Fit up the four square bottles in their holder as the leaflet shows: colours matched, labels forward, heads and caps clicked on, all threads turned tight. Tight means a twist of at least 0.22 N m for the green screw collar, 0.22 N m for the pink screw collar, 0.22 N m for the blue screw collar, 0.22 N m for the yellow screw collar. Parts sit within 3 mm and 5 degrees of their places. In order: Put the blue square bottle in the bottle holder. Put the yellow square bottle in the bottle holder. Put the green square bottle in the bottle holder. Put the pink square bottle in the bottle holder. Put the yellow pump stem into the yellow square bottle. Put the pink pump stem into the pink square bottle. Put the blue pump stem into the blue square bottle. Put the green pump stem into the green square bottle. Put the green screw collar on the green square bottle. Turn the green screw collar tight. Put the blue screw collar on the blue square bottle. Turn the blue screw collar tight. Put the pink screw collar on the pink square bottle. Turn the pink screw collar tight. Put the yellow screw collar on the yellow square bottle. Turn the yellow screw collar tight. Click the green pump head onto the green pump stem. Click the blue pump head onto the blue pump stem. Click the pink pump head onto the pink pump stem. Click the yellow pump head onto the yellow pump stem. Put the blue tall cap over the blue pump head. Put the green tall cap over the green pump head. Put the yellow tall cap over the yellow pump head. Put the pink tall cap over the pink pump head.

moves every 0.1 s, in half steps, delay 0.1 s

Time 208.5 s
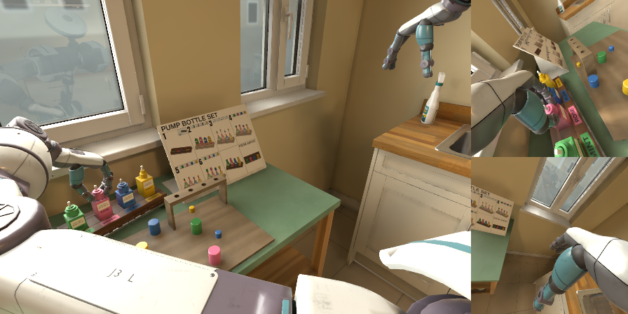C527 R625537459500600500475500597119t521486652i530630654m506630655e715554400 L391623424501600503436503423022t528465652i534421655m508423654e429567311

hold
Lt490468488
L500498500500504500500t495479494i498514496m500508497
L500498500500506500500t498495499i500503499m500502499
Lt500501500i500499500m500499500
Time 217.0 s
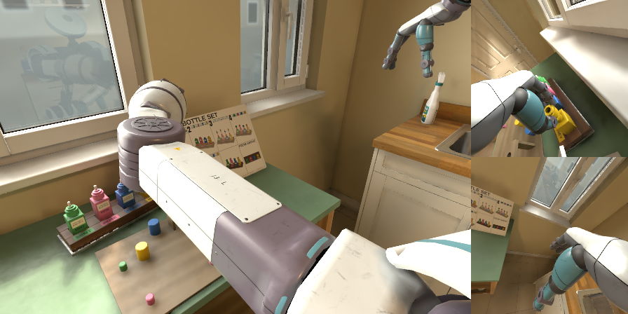C527 R625537459500600500475500597119t521486652i530630654m506630655e715554400 L416614454496600494575506566024t521467653i534423654m509422654e461559363

L500516500
L500516500
L500516500
L500516500
L500514500
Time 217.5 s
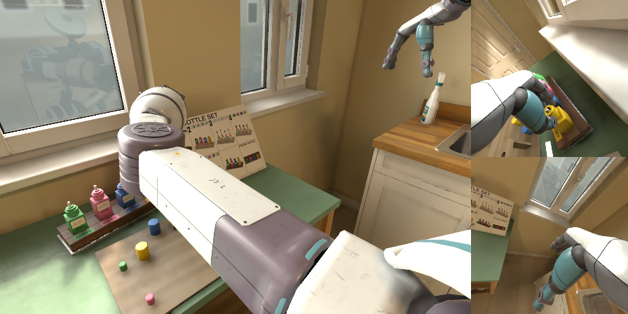C527 R625537459500600500475500597119t521486652i530630654m506630655e715554400 L416619454496600494575506566024t521467653i534423654m509422654e461561363

L500510500
L500504500
hold
hold
L498502501500516500500e482488480
L499502502500534500500
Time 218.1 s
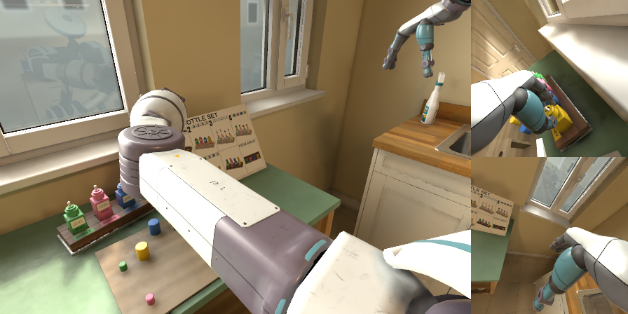C527 R625537459500600500475500597119t521486652i530630654m506630655e715554400 L417621454496600495575506566024t521467653i534423654m509422654e461562363

L500504500500560500500
L500504500500584500500e422480406
L498506499500600500500
L498506501502606499500
L500506500501608498500e428500383
